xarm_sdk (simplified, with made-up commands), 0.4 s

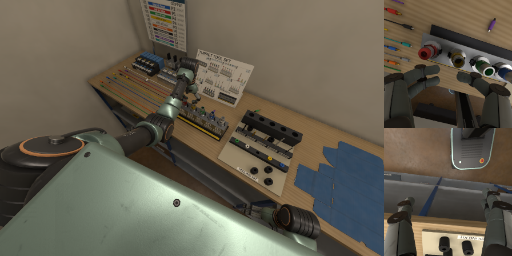R 226 -259 47, 1 0 -100, 1 100 0, 126, tips 0 -75 146, 12 74 147, -12 74 147. L 627 276 171, 4 4 -100, 6 -100 -4, 28, tips 0 24 130, 12 -22 131, -12 -22 131. Base. Head 24 57. Camera 117 28 737, 50 23 -84, 41 -91 0
right.set_servo_cartesian([226.0, -258.7, 47.0, 180.0, 0.5, 179.7])
right.set_gripper_position(850)
right.move_thumb(0.0, -74.9, 145.6)
right.move_index(11.5, 73.8, 146.7)
right.move_middle(-11.5, 73.8, 146.7)
left.set_servo_cartesian([626.5, 276.3, 170.8, -177.7, -2.2, 3.6])
left.set_gripper_position(190)
left.move_thumb(0.0, 23.7, 129.7)
left.move_index(11.5, -21.6, 130.5)
left.move_middle(-11.5, -21.7, 130.9)
base.move(0.0, 0.0, 0.0)
head.move(24.3, 56.7)

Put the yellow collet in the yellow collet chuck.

right.set_servo_cartesian([226.4, -258.3, 47.0, 179.9, 0.5, 179.7])
right.move_index(11.5, 73.6, 146.8)
right.move_middle(-11.5, 73.6, 146.8)
left.set_servo_cartesian([623.3, 269.8, 170.1, -177.9, -2.1, 4.0])
left.move_thumb(0.0, 23.4, 129.7)
left.move_index(11.5, -21.3, 130.4)
left.move_middle(-11.5, -21.6, 131.0)
head.move(24.2, 56.7)
